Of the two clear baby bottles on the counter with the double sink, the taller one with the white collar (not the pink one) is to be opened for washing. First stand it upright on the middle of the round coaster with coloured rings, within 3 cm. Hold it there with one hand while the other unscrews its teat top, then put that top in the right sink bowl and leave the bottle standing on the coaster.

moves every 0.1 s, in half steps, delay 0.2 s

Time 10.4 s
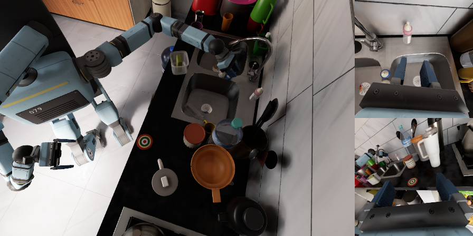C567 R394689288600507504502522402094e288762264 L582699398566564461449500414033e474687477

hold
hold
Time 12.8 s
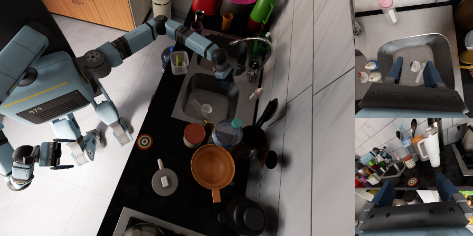C567 R394689288600507504502522402094e288763264 L574713388540586469439500421048e481684469

L470546463520512530504
L469544465520514530500
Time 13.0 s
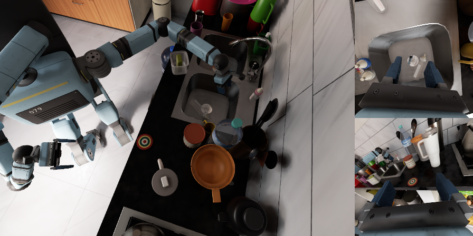C567 R394689288600507504502522402094e288763264 L570718383529592474435498424053e485684465

L469544465520514530503
L469552467520512530500
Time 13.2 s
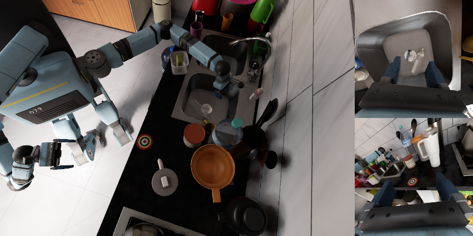C567 R394689288600507504502522402094e288763264 L567723379517596480432496427057e489684459

L472560470518512529503
L474574477518512529500
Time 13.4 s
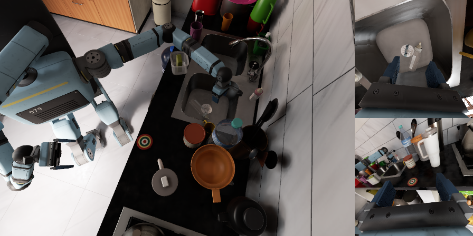C567 R394689288600507504502522402094e288763264 L563728375504599487428494431060e492685454

L476582484517510526500
L482580492514508521500
